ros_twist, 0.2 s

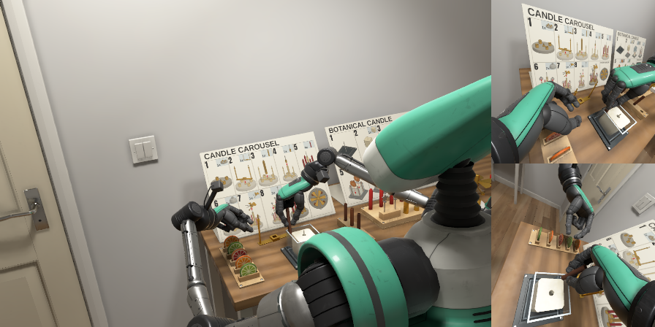R 585 60 967, -4 7 -100, 43 90 5, 1, tips 14 39 124, 24 57 126, 6 52 125, -10 42 60, -22 40 54. L 599 185 977, -14 -76 -64, -98 19 0, 16, tips 15 -31 124, 24 -62 125, 6 -62 125, -10 -40 66, -21 -39 60. Base. Camera -393 475 1561, 89 -27 -35, -32 -94 -9

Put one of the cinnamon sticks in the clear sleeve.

right_twist: {linear: {x: -0.001, y: -0.002, z: -0.042}, angular: {x: 0.00, y: 0.00, z: 0.00}}
right_gripper: {position: 0.000}
right_thumb: {thumb_x: 0.000, thumb_y: 0.000, thumb_z: 0.000}
right_index: {index_x: 0.000, index_y: 0.000, index_z: 0.000}
right_middle: {middle_x: 0.000, middle_y: 0.000, middle_z: 0.000}
right_ring: {ring_x: 0.000, ring_y: 0.000, ring_z: 0.000}
right_little: {little_x: 0.000, little_y: 0.000, little_z: 0.000}
left_twist: {linear: {x: 0.000, y: 0.000, z: 0.000}, angular: {x: 0.00, y: 0.00, z: 0.00}}
left_gripper: {position: 0.016}
left_thumb: {thumb_x: 0.000, thumb_y: 0.000, thumb_z: 0.000}
left_index: {index_x: 0.000, index_y: 0.000, index_z: 0.000}
left_middle: {middle_x: 0.000, middle_y: 0.000, middle_z: 0.000}
left_ring: {ring_x: 0.000, ring_y: 0.000, ring_z: 0.000}
left_little: {little_x: 0.000, little_y: 0.000, little_z: 0.000}
cmd_vel: {linear: {x: 0.000, y: 0.000}, angular: {z: 0.00}}
